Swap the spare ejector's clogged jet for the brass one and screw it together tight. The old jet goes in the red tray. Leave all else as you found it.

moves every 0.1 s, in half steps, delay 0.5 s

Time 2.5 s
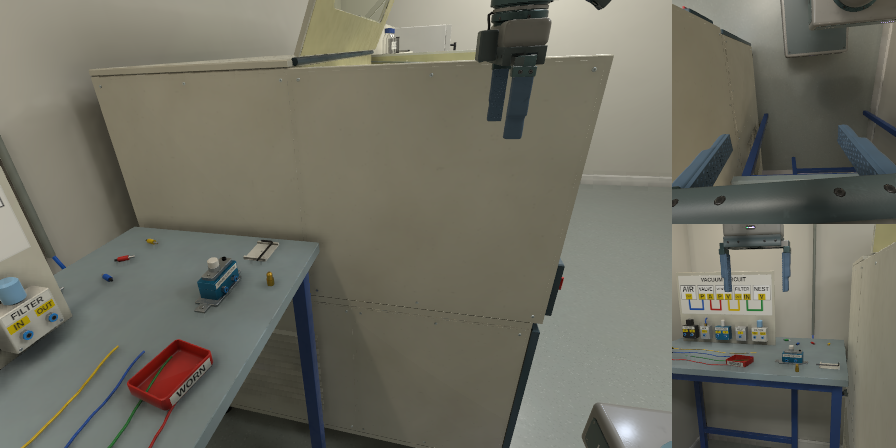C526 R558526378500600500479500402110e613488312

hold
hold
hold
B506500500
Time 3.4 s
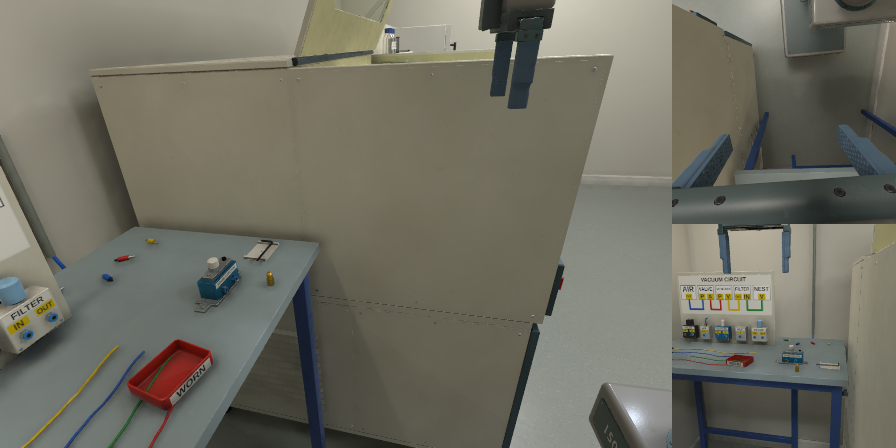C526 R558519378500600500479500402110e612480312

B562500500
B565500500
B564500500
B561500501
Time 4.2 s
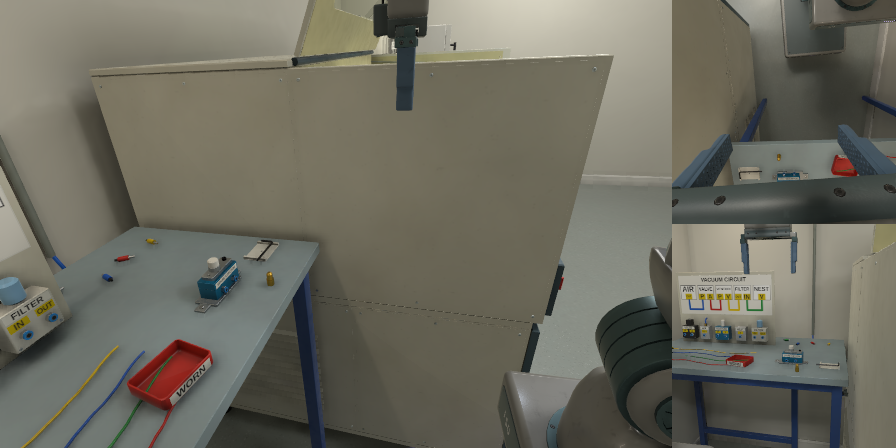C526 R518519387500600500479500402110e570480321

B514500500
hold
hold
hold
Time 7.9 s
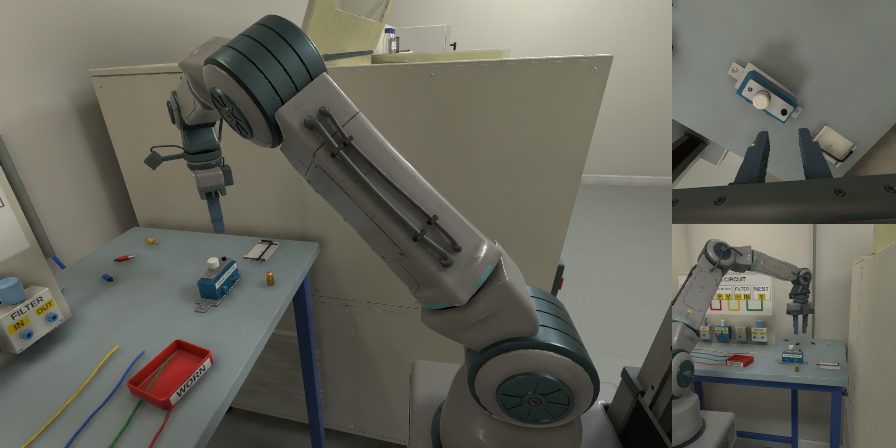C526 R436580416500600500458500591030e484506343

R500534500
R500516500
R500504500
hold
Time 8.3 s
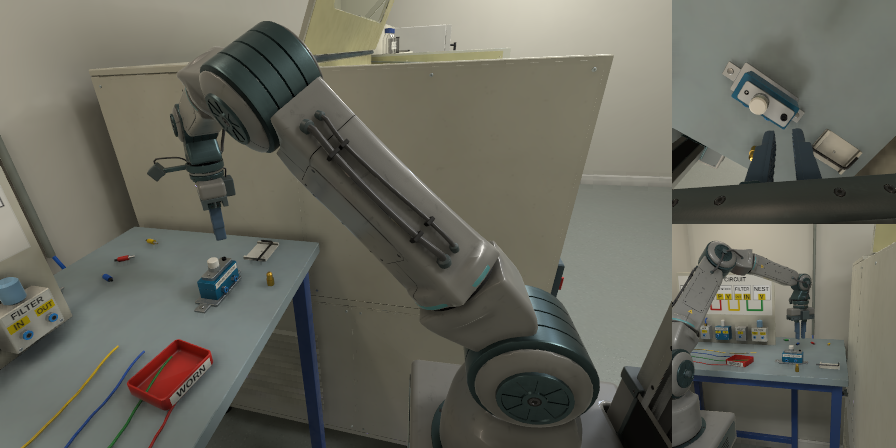C526 R436589415500600499458501591017e482509344

hold
R500508500
R500516500
R500518500
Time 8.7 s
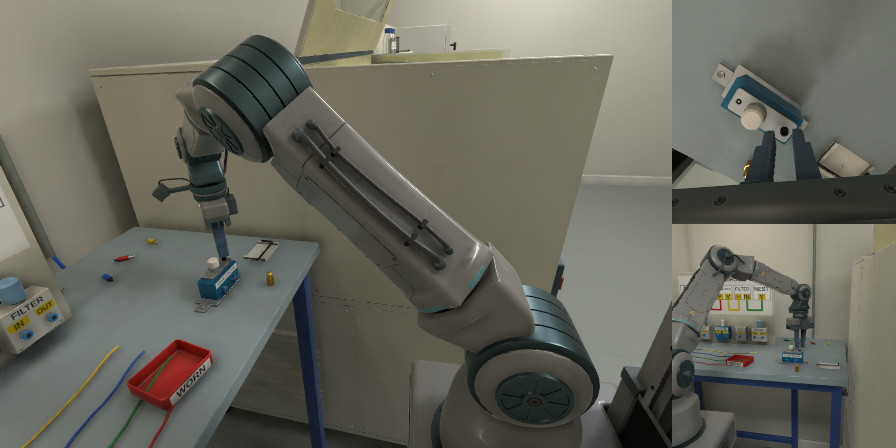C526 R435596415500600500458500591017e480510344

R500514500
R500508500
hold
hold
R500500500500500500483
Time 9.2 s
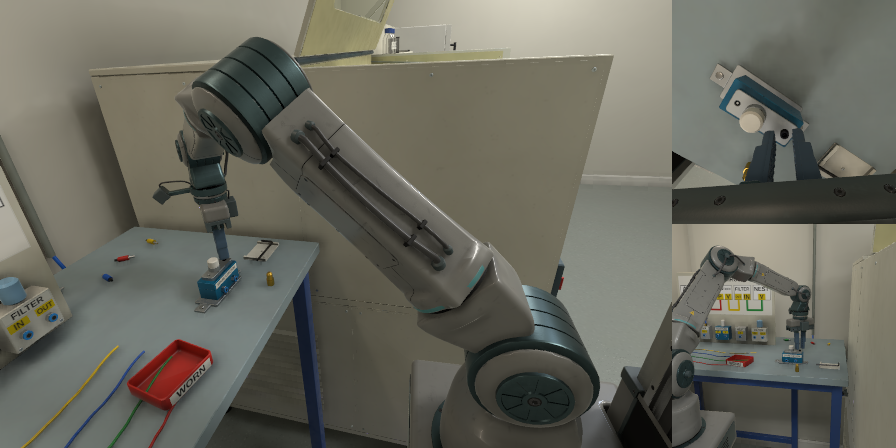C526 R435598415500600500458500591017e480511344

hold
hold
hold
hold
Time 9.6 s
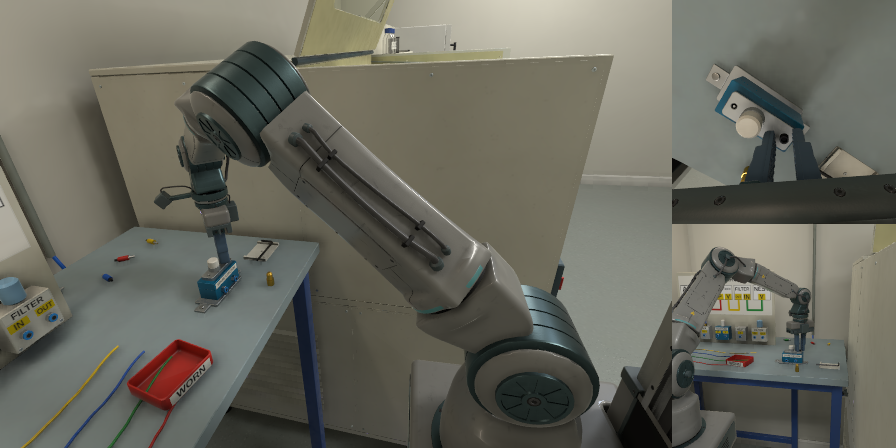C526 R435599415500600500458500591017e479512345

hold
R500500500500456500500
R500500500500410500500
R500500500500392500500
R500500500500392500500
R500500500500392500500
R500500500500392502500
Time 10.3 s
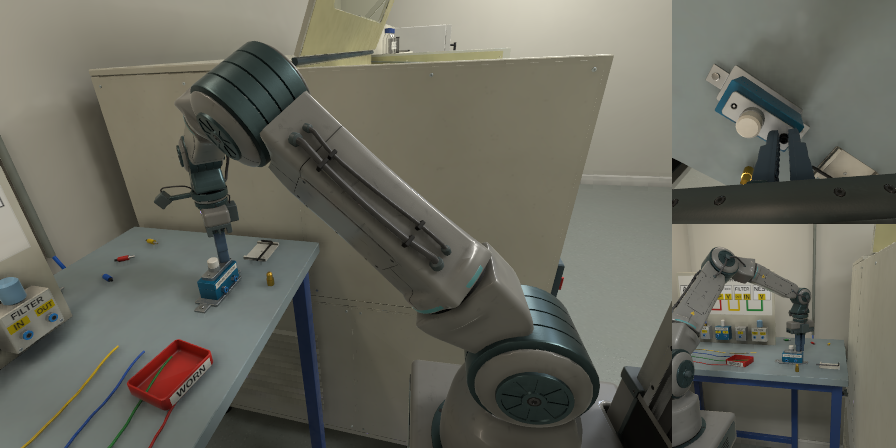C526 R435599415500600500455500589009e480511345

R500500500500392502500
R500500500500392500500
R500500500500392500500
R500500500500392500500
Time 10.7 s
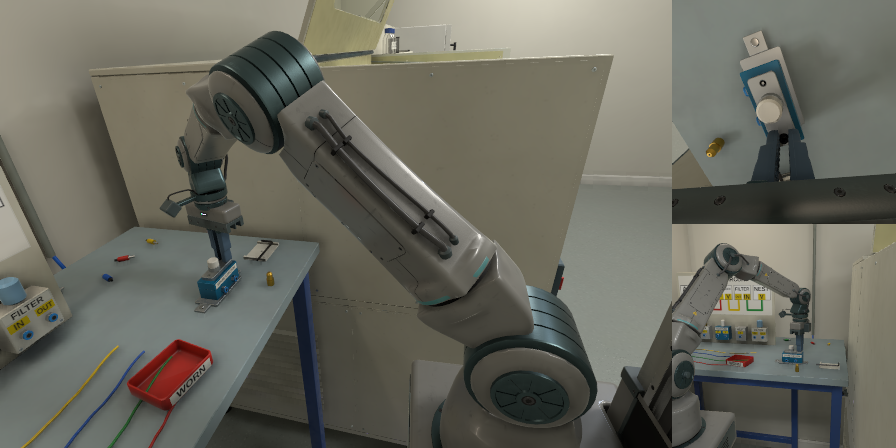C526 R435599415500600500405500530009e485508350

R500500500500392500500
R500500500500392500500
R500500500500390500500
R500500500500390500500e515498516
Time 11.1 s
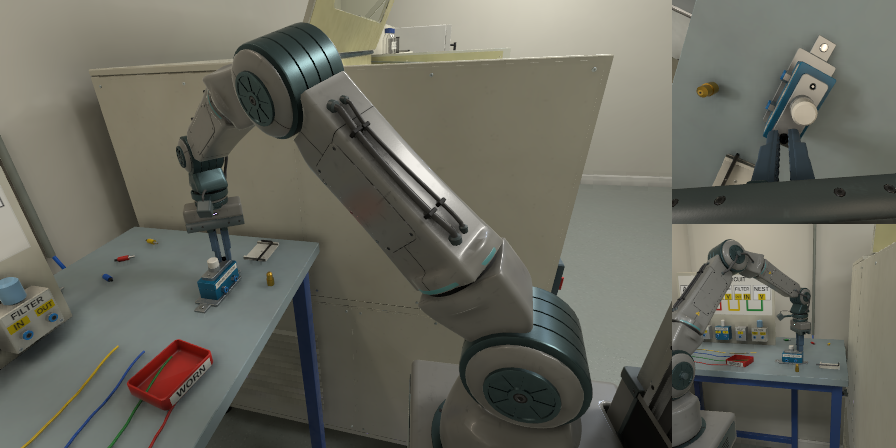C526 R435599415500600500412500452009e490506355

R500500500500392500500
R500500500500392500500
R500500500500392500500
R500500500500392500500
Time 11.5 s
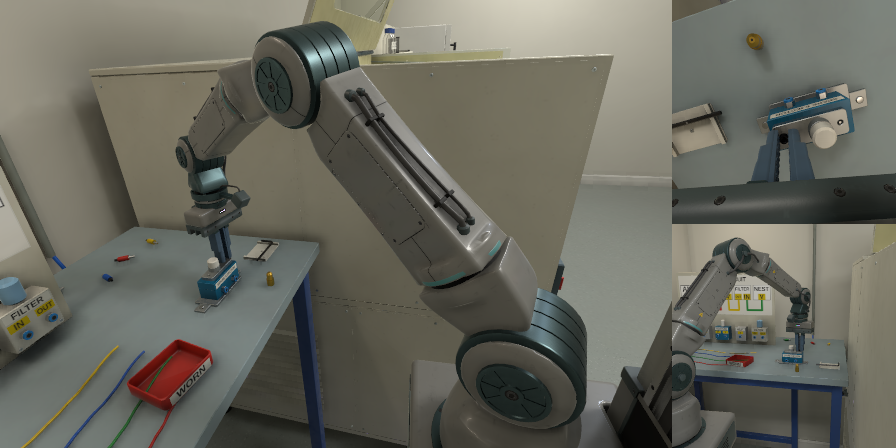C526 R435599415500600500475500403009e494505359

R500500500500392500500
R500500500500392500500
R500500500500392500500
R500500500500392500500
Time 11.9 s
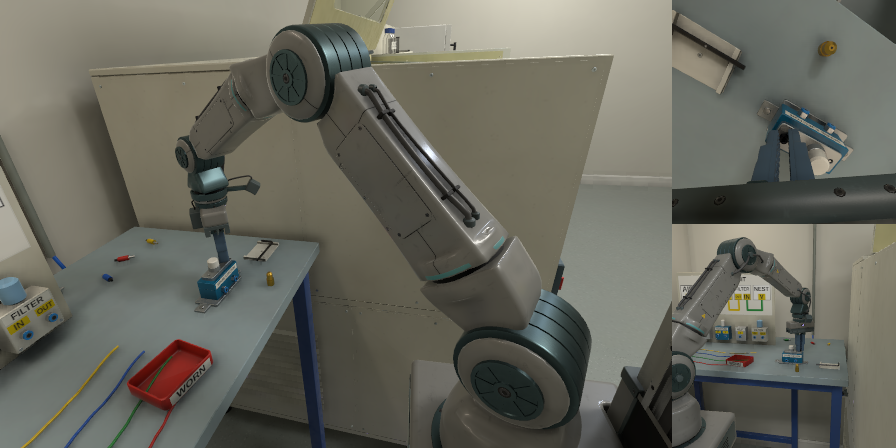C526 R435599415500600500553500415009e497505363

R500500500500392500500
R500500500500398500500
R500500500500426500500
R500500500498458500500
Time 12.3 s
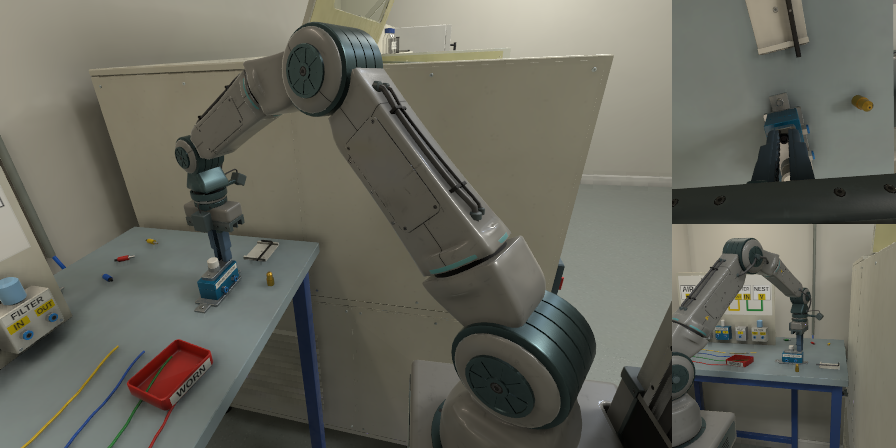C526 R435599415500600500598500480009e501506368

R500500500498482500500
R500500500500494500500
hold
hold
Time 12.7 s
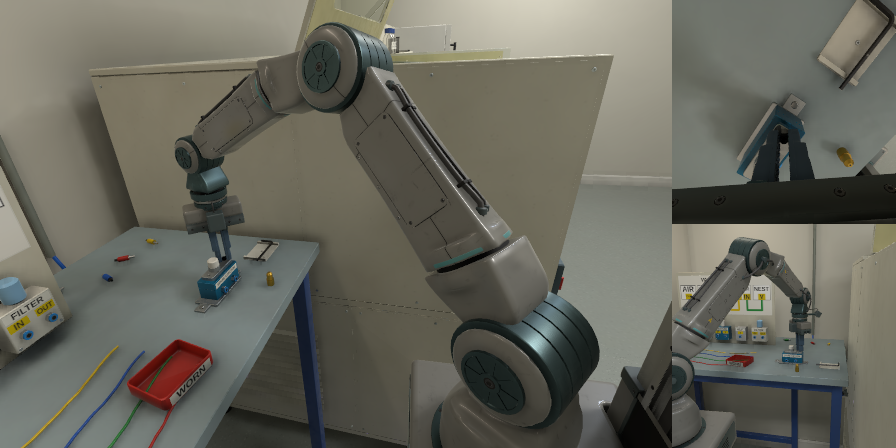C526 R435599415500600500585500553009e505506372

R500500500500500500510
R500500500500500500507
hold
hold
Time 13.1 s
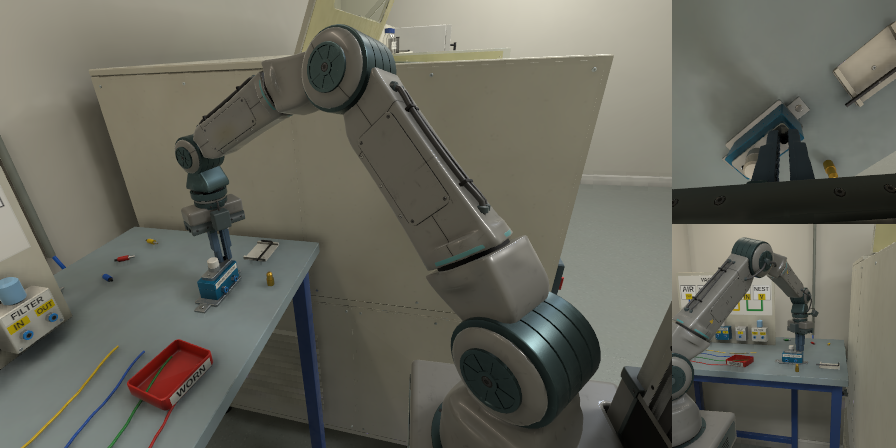C526 R435599415500600500577500564009e505507373

R500500500500524500500
R500500500500566502500
R500498500500596500500
R500498500500604500500
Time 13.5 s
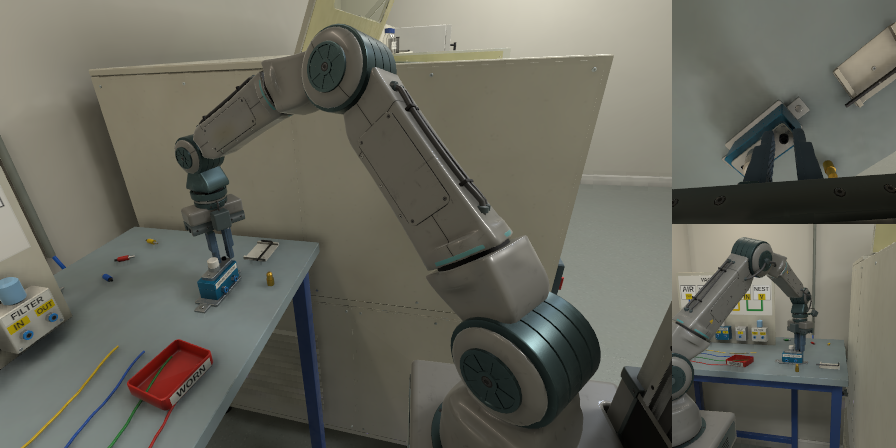C526 R435599415500600500577500564016e505507373

R500500500500606500500
R500500500500606500500
R500500500500606500500
R500500500500606500500
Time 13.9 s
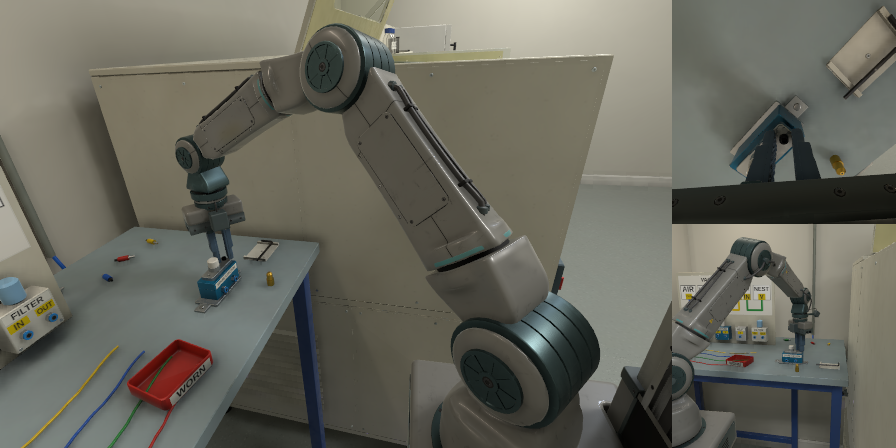C526 R435599415500600500593500536016e503506370

R502500500500604500500
R500500500500604500500
R500500498500606500500
R500500500500606500500
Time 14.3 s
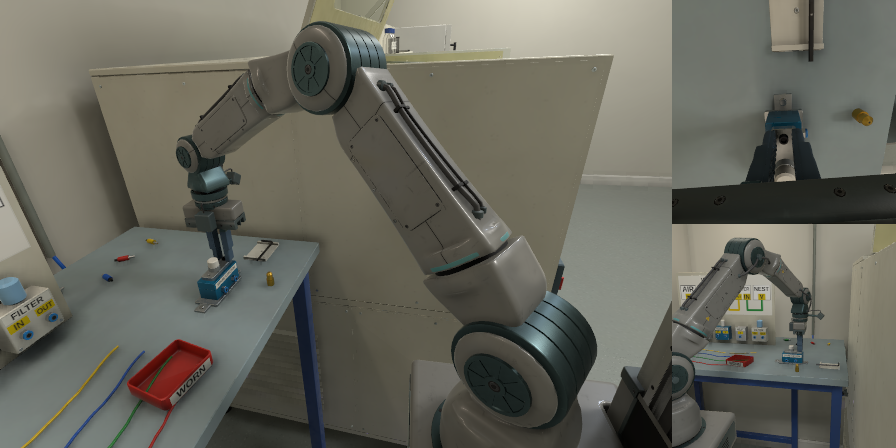C526 R435599416500600500591500459016e500505366

R500498500500606500500
R500500500500604500500
R500500500500604500500
R500500500498606500500e476508476
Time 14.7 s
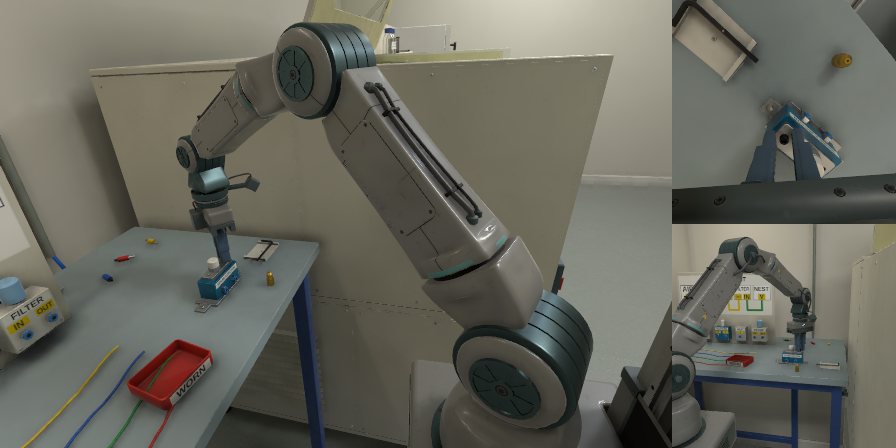C526 R435599415500600500535500406016e496505361

R500500500498606500500
R498500498500606500500
R500500500500606500500
R500500500500604500500
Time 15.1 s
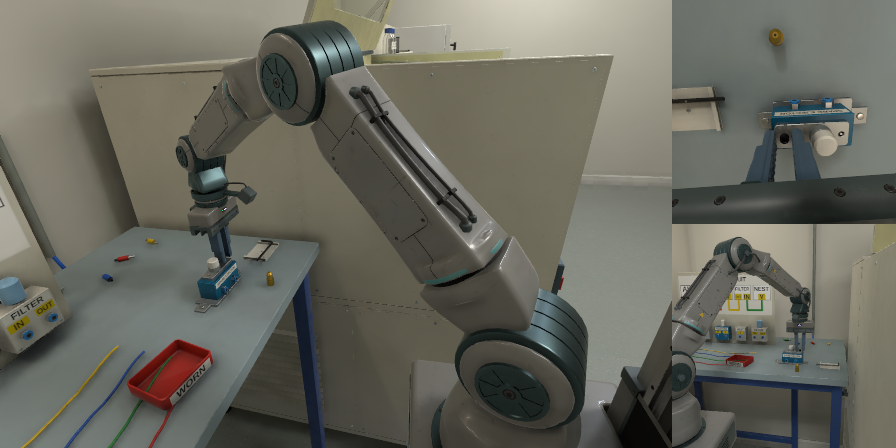C526 R435599415500600500459500409016e492505357

R500500500500604500500
R500500500500606500500
R502500500500606500500
R500500500500604500500
